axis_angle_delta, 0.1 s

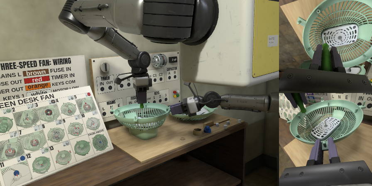R 404 -156 133, 73 63 -26, 65 -76 0, 16. L 465 -22 196, 0 0 -100, 88 -47 0, 19. Base. Camera -314 591 431, 77 -60 -20, -62 -78 -6

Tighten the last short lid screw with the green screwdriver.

right position: 0.1 0.0 0.0; rotation: -0.20 -0.07 -0.98 0.3; gripper: 0.9
left position: 0.1 -0.1 -0.2; rotation: 0.00 0.00 -1.00 30.0; gripper: 1.2
